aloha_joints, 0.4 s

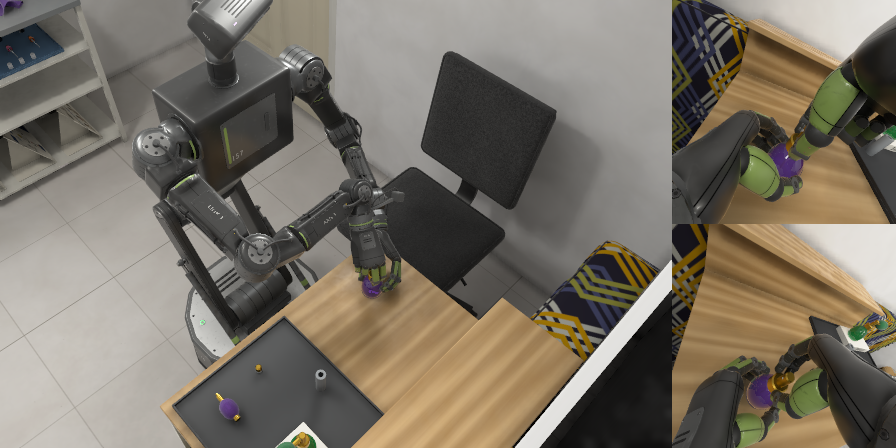R joints 68 -1 -89 89 31 -107 116, 465 63 90, 6 3 -100, 86 -52 4, 22, tips 14 28 124, 24 65 125, 6 65 125, -10 42 56, -22 42 51. L joints 1 27 -27 108 30 -28 67, 466 66 44, 22 -85 -49, -97 -26 1, 48, tips 16 -14 125, 22 -75 125, 4 -78 125, -13 -77 122, -28 -74 109. Torso joints 446. Base. Camera 945 -609 1332, -42 45 -79, 72 70 2
[0.025, 0.479, -0.475, 1.880, 0.520, -0.495, 1.162, 0.50, 0.016, -0.014, 0.125, 0.022, -0.075, 0.125, 0.004, -0.078, 0.125, -0.013, -0.077, 0.122, -0.028, -0.074, 0.109, 1.178, -0.013, -1.553, 1.556, 0.541, -1.870, 2.019, 0.23, 0.014, 0.028, 0.124, 0.024, 0.065, 0.125, 0.006, 0.065, 0.125, -0.010, 0.042, 0.056, -0.022, 0.042, 0.051, 0.446, 0.000, 0.000, 0.000]

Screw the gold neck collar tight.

[0.023, 0.477, -0.472, 1.885, 0.516, -0.499, 1.164, 0.34, 0.015, -0.036, 0.121, 0.021, -0.066, 0.123, 0.005, -0.069, 0.123, -0.013, -0.073, 0.121, -0.028, -0.074, 0.109, 1.290, -0.242, -1.634, 1.135, 0.914, -2.033, 2.569, 0.07, 0.016, 0.037, 0.122, 0.023, 0.061, 0.124, 0.007, 0.062, 0.124, -0.010, 0.043, 0.056, -0.021, 0.042, 0.051, 0.445, 0.000, 0.000, 0.000]
